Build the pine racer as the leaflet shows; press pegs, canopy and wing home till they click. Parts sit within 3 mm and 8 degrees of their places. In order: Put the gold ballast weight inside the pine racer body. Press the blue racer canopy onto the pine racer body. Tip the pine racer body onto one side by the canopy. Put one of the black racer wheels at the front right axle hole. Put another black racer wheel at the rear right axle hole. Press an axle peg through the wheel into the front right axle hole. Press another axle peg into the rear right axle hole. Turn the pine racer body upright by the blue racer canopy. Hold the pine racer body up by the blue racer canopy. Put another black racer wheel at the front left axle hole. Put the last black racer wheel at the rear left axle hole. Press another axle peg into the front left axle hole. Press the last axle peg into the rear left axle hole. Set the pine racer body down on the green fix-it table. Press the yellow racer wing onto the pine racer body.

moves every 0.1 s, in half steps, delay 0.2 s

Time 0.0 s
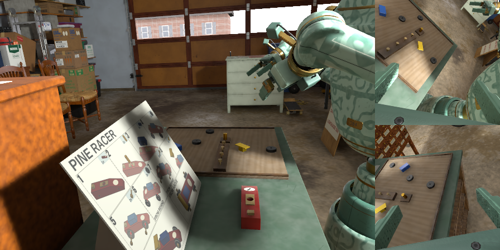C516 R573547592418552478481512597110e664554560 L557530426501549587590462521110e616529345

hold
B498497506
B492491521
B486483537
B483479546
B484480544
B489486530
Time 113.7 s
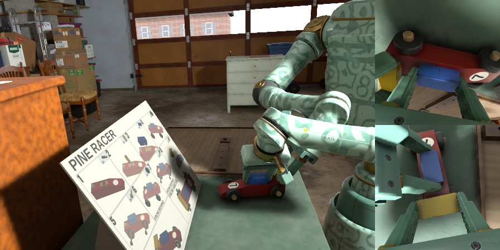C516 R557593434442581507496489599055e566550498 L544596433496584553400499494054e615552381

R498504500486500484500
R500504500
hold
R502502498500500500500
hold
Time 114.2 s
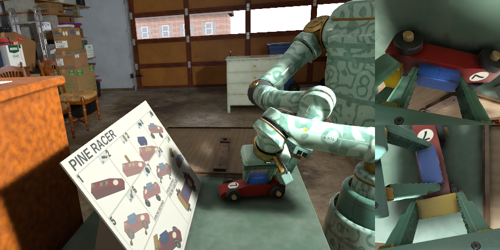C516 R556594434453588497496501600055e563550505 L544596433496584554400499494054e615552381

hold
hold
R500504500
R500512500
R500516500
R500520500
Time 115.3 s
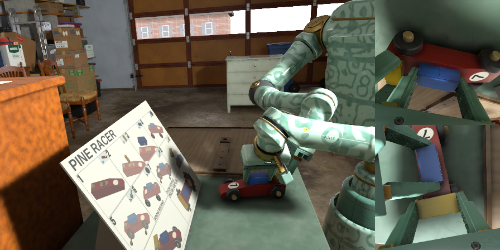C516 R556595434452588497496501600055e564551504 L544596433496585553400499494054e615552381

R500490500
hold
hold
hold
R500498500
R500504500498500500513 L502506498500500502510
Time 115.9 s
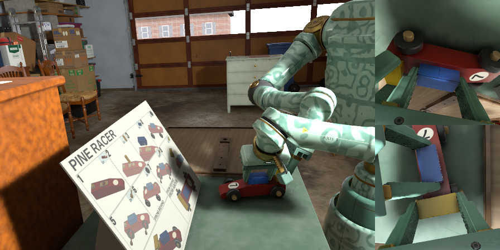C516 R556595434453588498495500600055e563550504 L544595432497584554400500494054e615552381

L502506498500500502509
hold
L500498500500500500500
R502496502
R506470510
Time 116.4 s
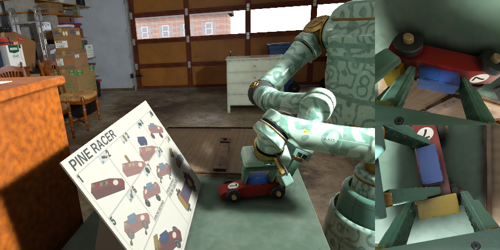C516 R556595434453588497495501600068e563551505 L544596432496584553400500494063e615552381

R510444522 L502496498
R507442556 L502476488
R503454590e451456566 L502456476
R499466610e449450584 L500444464
R497472614 L500442454
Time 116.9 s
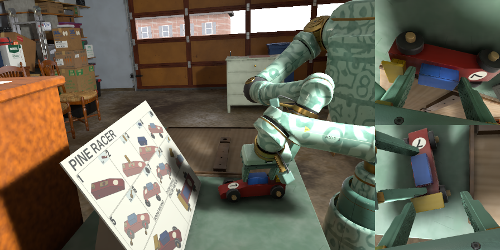C516 R558585442453588496495502600068e560548508 L544593430497585553400500494063e615551380

R493478614 L497442440
R487482612 L495444428
R487486604e503486608 L493450428
R489490590 L495456438
R493494558 L496474462
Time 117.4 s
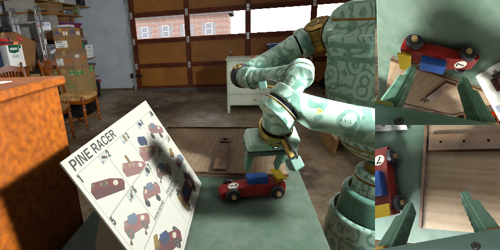C516 R557579470453588496495502600068e552539534 L543579415496585553400500494063e615543371

L500490488
hold
hold
hold
hold
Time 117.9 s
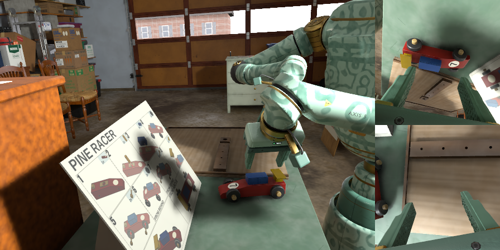C516 R556578480454588497496501600068e554537548 L542574409497585553400500494063e614539368

L500500500
hold
hold
hold
hold
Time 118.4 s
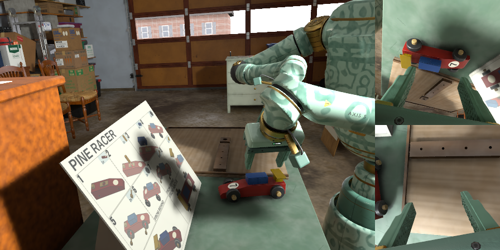C516 R556578480453588497496501600068e554537548 L542574409497585553400500494063e614539368

hold
hold
hold
hold
hold
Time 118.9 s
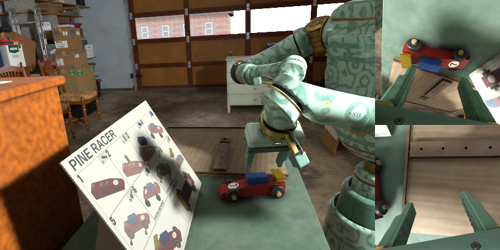C516 R556578480453588497496501600068e554537548 L542574409497585553400500494063e614539368

done
